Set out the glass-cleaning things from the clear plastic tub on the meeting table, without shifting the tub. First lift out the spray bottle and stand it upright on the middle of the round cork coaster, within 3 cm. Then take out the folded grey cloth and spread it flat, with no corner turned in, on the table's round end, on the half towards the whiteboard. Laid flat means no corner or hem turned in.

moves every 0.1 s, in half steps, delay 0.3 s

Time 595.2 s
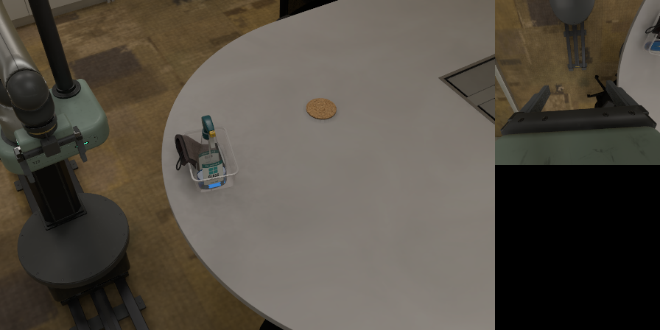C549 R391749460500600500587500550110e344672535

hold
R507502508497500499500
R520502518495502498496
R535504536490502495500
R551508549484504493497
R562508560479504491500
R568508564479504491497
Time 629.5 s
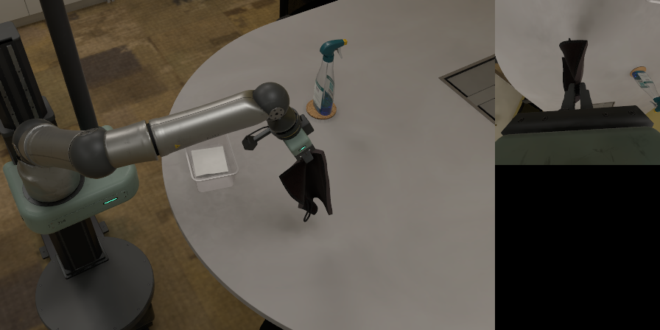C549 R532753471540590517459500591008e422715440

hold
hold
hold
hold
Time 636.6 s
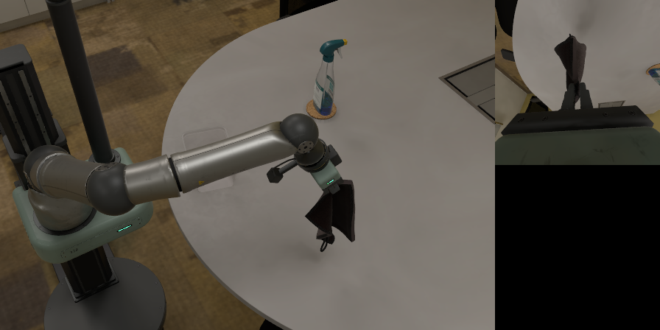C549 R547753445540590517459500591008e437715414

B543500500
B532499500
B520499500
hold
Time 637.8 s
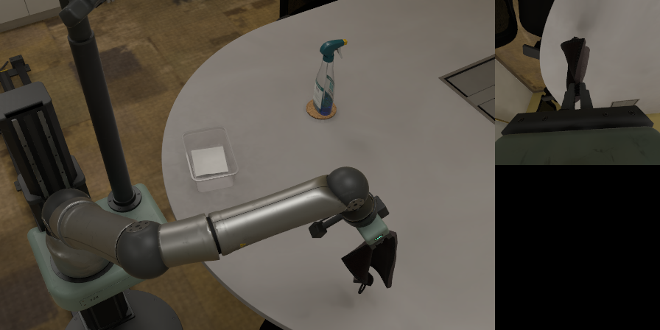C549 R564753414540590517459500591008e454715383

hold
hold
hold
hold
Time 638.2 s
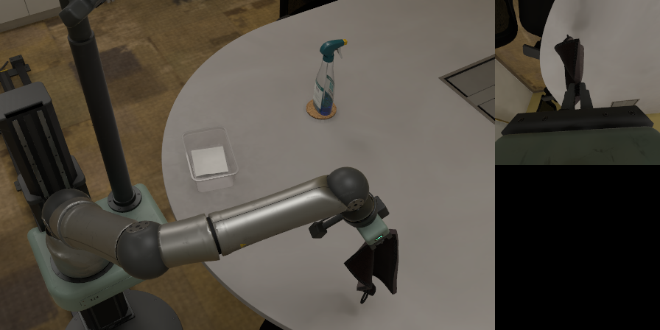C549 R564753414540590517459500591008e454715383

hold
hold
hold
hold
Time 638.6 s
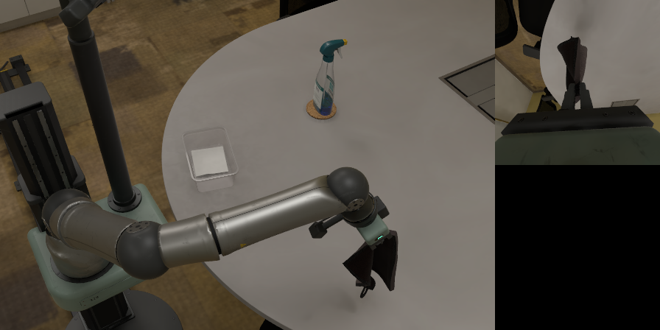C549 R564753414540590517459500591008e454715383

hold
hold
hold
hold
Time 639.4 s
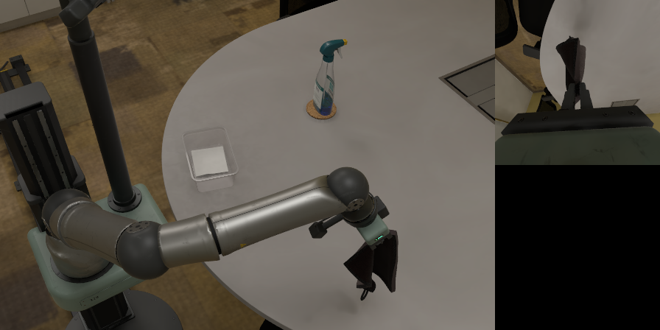C549 R564753414540590517459500591008e454715383

hold
hold
hold
hold
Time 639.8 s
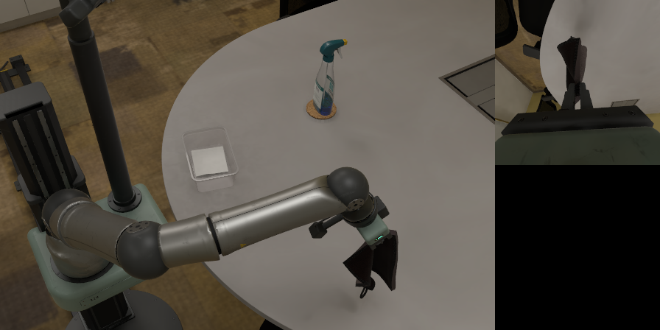C549 R564753414540590517459500591008e454715383

hold
hold
hold
hold
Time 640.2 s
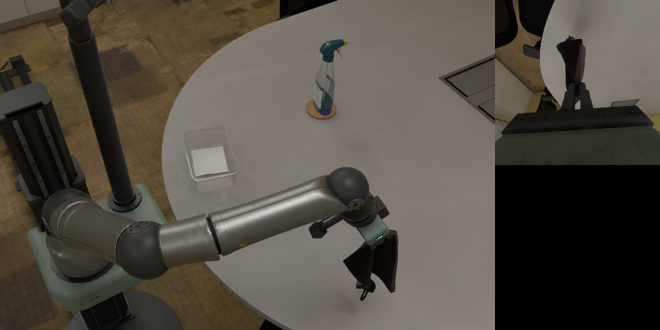C549 R564753414540590517459500591008e454715383

hold
hold
hold
hold
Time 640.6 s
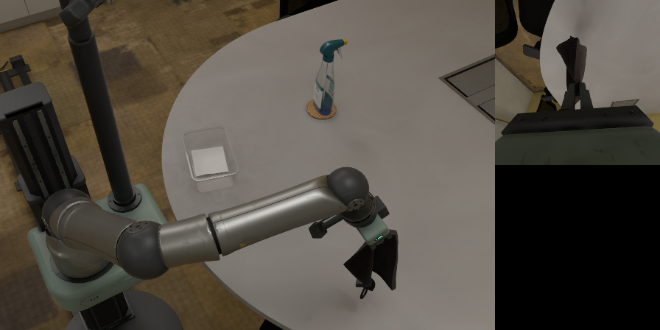C549 R564753414540590517459500591008e454715383

hold
hold
hold
hold
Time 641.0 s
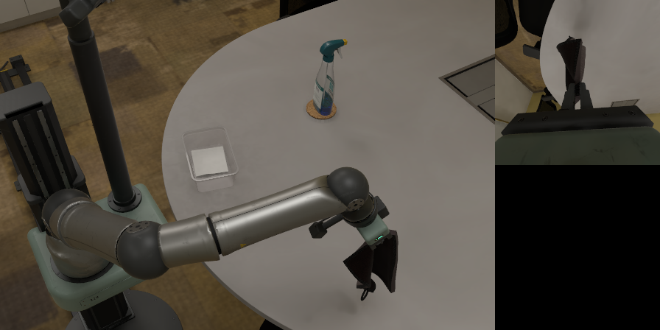C549 R564753414540590517459500591008e454715383

hold
hold
hold
hold
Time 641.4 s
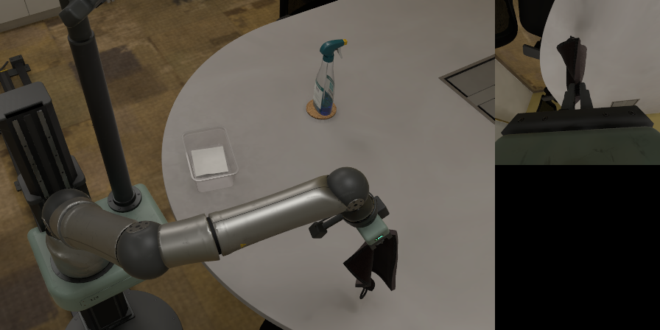C549 R564753414540590517459500591008e454715383

hold
hold
hold
hold
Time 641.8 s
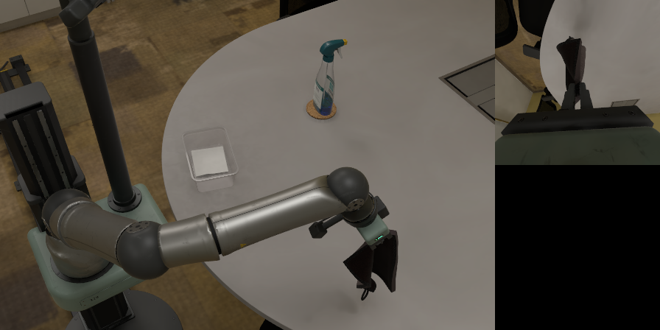C549 R564753414540590517459500591008e454715383

hold
hold
hold
hold
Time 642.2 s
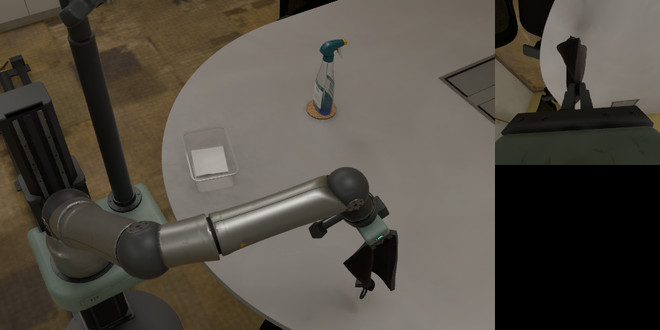C549 R564753414540590517459500591008e454715383

hold
hold
hold
hold
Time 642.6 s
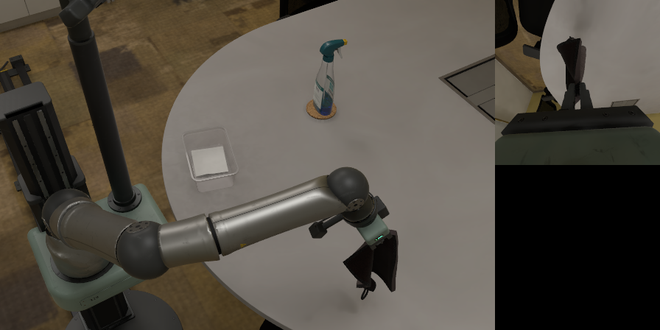C549 R564753414540590517459500591008e454715383

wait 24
R502516495503498497500
R506536487508498493500
R510558475513496489500
R514572475516494485500
R521580483516498485500e493564453
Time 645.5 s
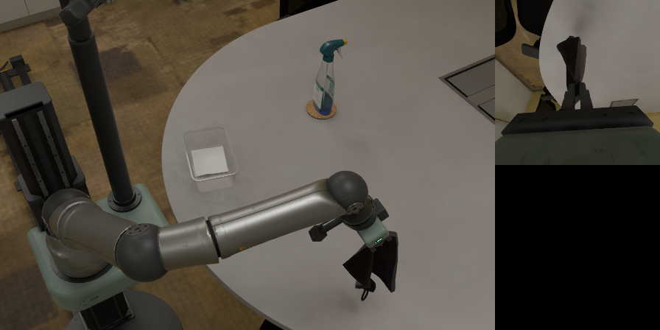C549 R564755414541589519459499591008e453715382

R529578502515506488500e503558469
R536566531509516495500
R536552561503524503500
R518532581495526510500
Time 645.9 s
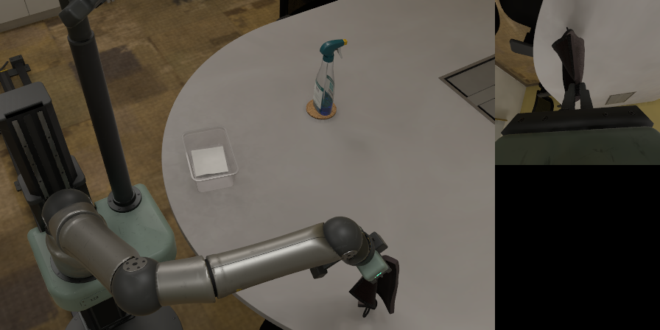C549 R568771410549582530457493590008e451726372

R494520586490526512500
R475510587486522514500e522442569
R463512583486520514500e514448563
R448524571492516507500e498452544
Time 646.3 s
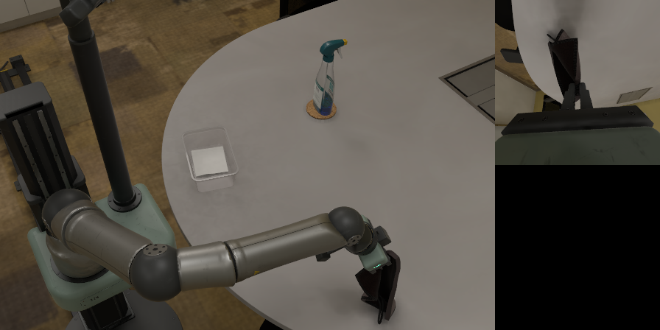C549 R573781423551584521473492596008e458726379

R436536561498510501500e481456524
R431544550503508497500e477460518
R431546548504506494500e477460518
R429546549504504494500e481462524
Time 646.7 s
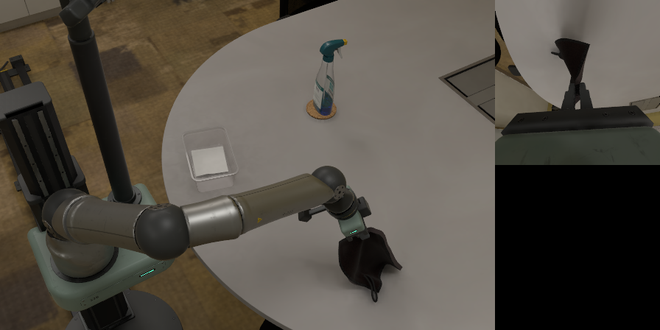C549 R564786440547588508487498599008e461714392

R431548548505504496500e487464533
R433548549502504495500e495472538
R439548553498502494500e509484539
R461548560489492494500
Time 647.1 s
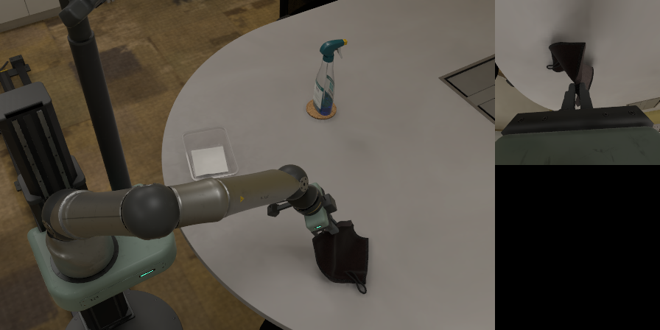C549 R548796451551586508491496600008e456705397

R482548565481482495500
R495546564476478494500
R502542561474476495500
R504538561473476496500
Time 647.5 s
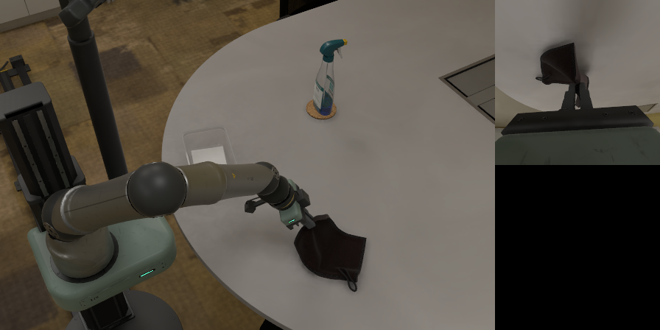C549 R538807464555583506488501599008e458701406

R504538561473476496500
R504538561474476495500
R505538558474476495500
R504536556474476495500
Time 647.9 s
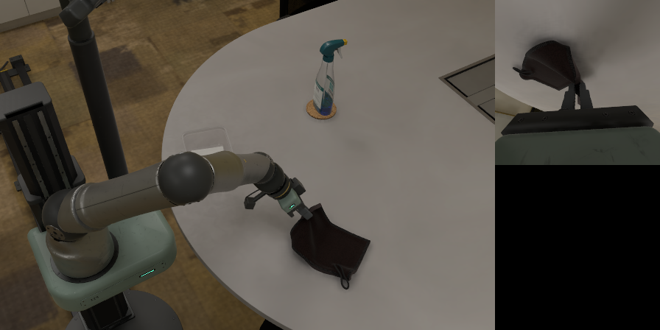C549 R538816477558582499471522593008e469707417

R504532554478478493500
R502524540483484496500
R501516525489490498500
R501508513
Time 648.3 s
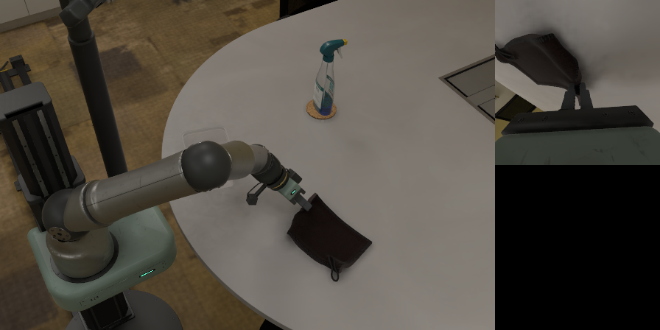C549 R539825490561579495456540580008e477715431

hold
R500500500500500500500
hold
hold
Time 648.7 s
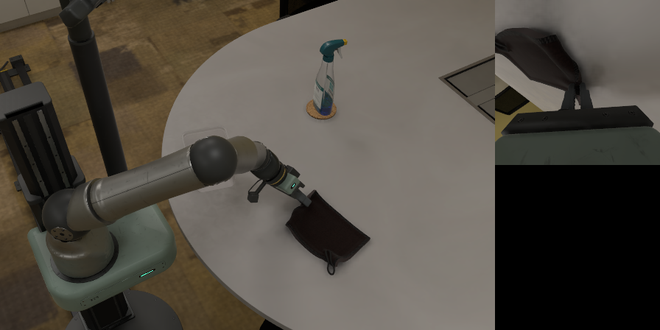C549 R539828495563577493452546574009e480719438

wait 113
R501500502
R510500509498500501500
R520500518494500502500
R529500525493500503500
R532498528491500504500
R533498530491502504500
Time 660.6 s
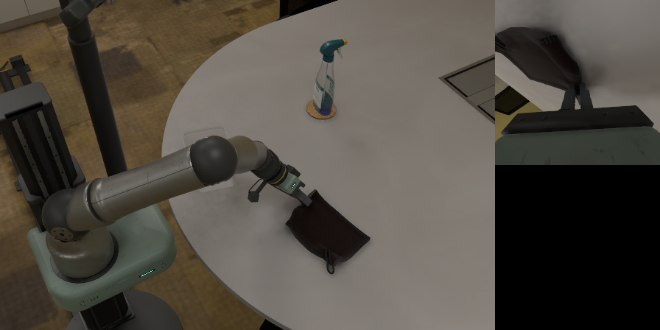C549 R540828496563577493451546574009e480719439

R533500530493502503500
R528498523492502501500
R522498517494500502500
R511498511
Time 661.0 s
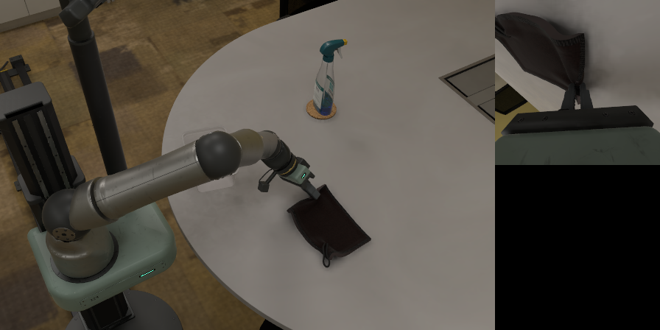C549 R547828502561578487451550571009e482723447

R503500503
R501500502499500498500
R500500500
hold
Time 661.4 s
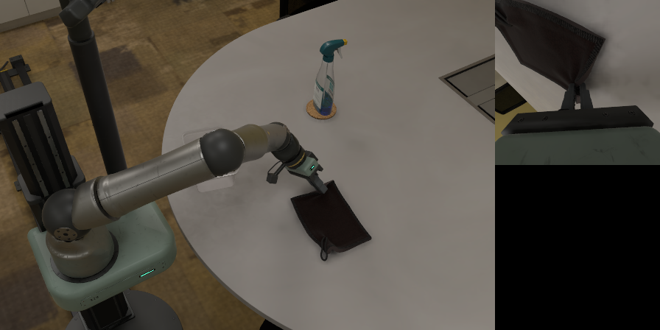C549 R552827506559579484450552570009e483727451

hold
hold
hold
hold
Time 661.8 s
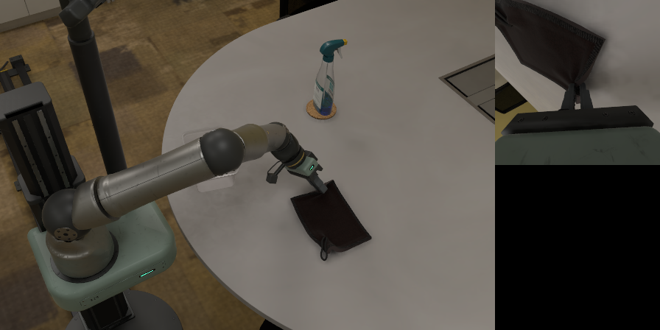C549 R552827506560578483451552569009e483727452

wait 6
R498496501500500500509
R493492503500500500516
R485480506e495488493
R477466507501500502507
R471444507502502506500
R465426509504506511504
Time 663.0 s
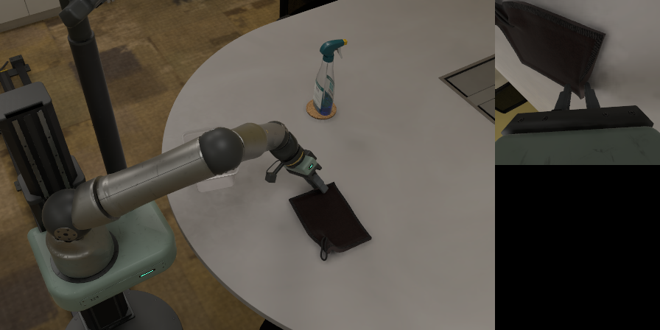C549 R550826506560578484451552569025e483726452

R467412508506510517500
R471406507509510522503e474456471
R472404506510510522500e478464470
R474410506510510520500e481470477
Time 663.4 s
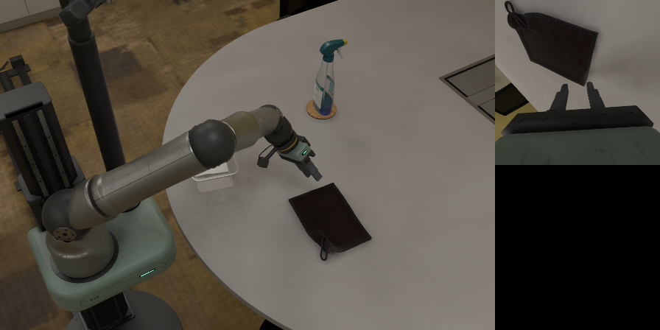C549 R544812508555582484450548572036e479718449

R481432505506508517500
R488456502504506511500
R494478502
hold
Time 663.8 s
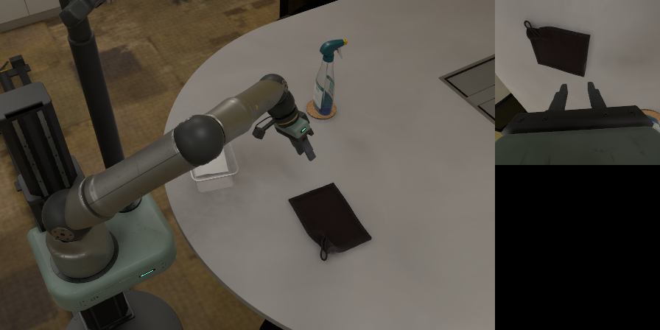C549 R538792510541590487449535579039e474709443

R500502500501500502500
hold
hold
hold
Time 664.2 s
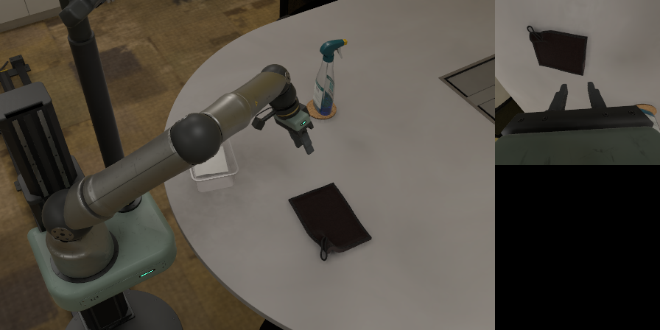C549 R536788510537592487449532580039e472707442

hold
hold
hold
hold
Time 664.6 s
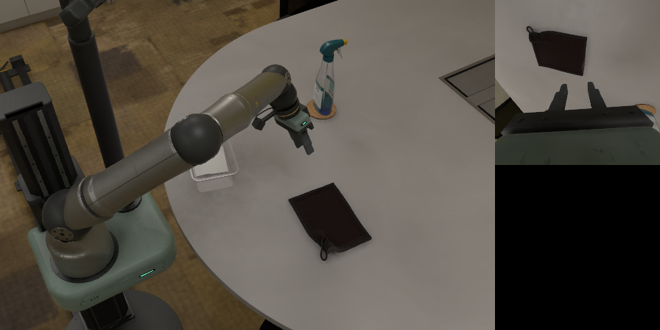C549 R536788510537592488449531580039e472707442

hold
hold
hold
hold
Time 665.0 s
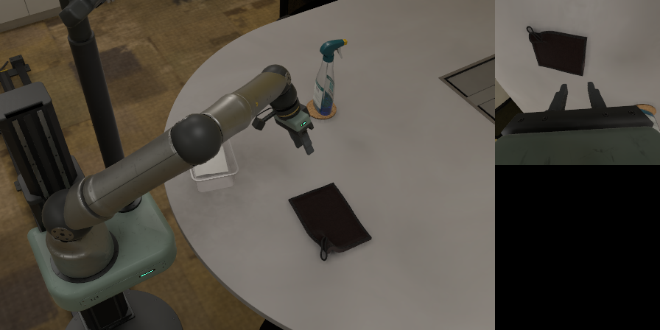C549 R536788510537592488449531580039e472707442

done
